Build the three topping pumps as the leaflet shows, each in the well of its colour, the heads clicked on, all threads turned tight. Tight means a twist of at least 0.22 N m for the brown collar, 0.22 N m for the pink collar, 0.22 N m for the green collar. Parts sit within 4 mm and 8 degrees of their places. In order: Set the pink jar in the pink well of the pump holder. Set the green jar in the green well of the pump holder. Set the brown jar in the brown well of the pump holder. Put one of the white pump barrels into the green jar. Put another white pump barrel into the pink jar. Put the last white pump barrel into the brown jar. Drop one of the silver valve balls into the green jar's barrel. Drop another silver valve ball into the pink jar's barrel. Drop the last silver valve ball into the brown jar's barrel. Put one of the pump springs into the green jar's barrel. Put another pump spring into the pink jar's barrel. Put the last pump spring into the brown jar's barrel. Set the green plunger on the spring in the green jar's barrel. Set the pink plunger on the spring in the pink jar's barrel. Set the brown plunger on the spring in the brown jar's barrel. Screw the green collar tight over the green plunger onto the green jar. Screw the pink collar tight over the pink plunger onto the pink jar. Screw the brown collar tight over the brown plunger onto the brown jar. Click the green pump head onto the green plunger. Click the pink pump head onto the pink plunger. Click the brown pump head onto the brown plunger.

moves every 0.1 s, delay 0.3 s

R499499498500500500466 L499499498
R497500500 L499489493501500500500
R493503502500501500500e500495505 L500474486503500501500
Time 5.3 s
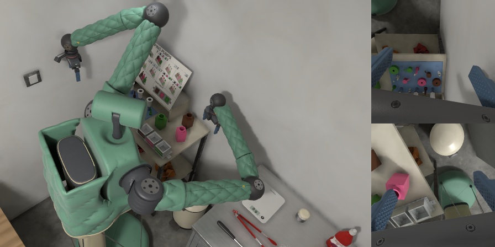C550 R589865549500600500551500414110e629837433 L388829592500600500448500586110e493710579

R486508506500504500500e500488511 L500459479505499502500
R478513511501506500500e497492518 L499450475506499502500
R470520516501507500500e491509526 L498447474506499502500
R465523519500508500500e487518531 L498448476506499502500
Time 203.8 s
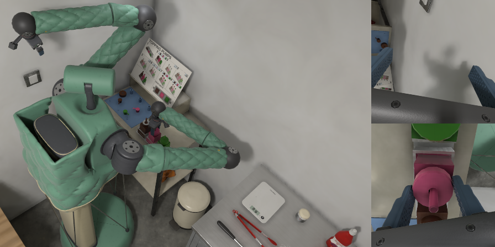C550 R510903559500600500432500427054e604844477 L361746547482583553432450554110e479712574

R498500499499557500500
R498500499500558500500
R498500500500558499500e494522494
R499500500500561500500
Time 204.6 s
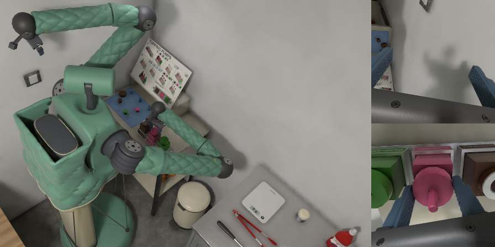C550 R510903559499600500434499575054e599863472 L361746548482583553432450554110e479712574

R499500500500554500500
R499499500500542500500
R499500500500526499500e495509498
R498500500500512499500
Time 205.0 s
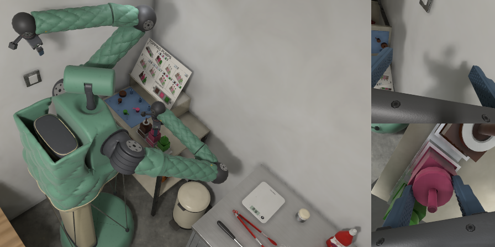C550 R510903559499600500515500599054e594874470 L361746548482583553432450554110e479712574

hold
R499499500500500500500
hold
hold
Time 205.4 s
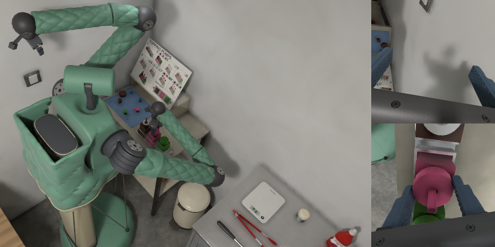C550 R510903559500600500545500589054e593876470 L361745547482583553432450554110e479712574

hold
R498499500500500500510
R498499500500500500507
hold
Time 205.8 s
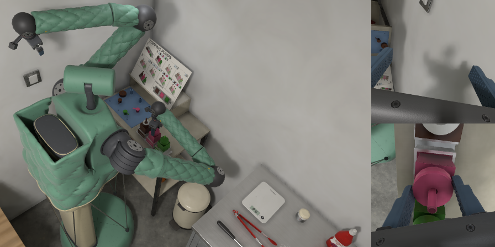C550 R510903559500600500546500589054e593876470 L361746547482583553432450554110e479712574

R499499500
R499499500500492499500
R499499500500479499500
R498498500500464500500
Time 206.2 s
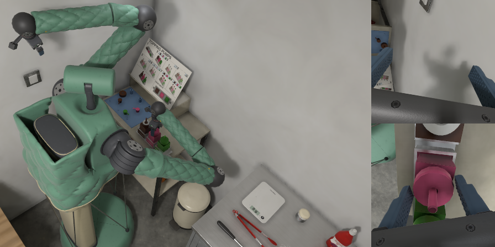C550 R510903559499600500546500589061e593876470 L361746548482583553432450554110e479712574

R498498500500450500500
R499498500500443500500e512473505
R499499500500440500500
R499499500500440500500
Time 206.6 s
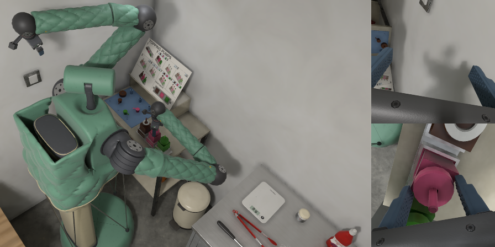C550 R510903559500600500500500600061e596870471 L361746548482583553432450554110e479712574

R498499500500438500500
R498498500500441500500e509474506
R498498500500440500500
R499498500500442500500
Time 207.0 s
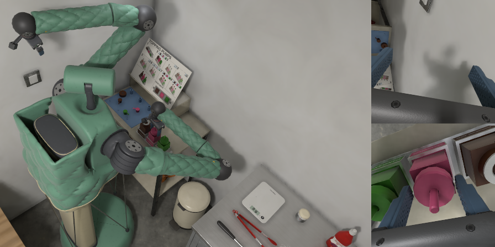C550 R510903559500600500424500565061e600860473 L361746548482583553432450554110e479712574

R499499500500442500500
R499499500500441500500e506476505
R499499500500441500500
R498498500500442500500
